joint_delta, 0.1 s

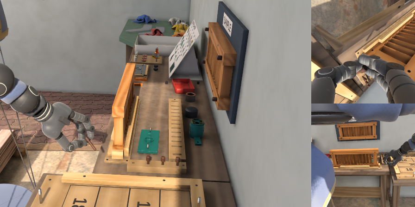R joints 80 86 -112 117 -21 1 49, 644 -443 97, 49 49 -72, 26 71 66, 0, tips 0 -12 174, 15 -2 173, -15 15 178. Torso joints 823. Base. Camera 909 -1468 698, -3 91 -41, 100 5 4

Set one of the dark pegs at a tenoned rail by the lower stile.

R537473461516471439334500t500521489i500492495m500474488 T501 B500500500
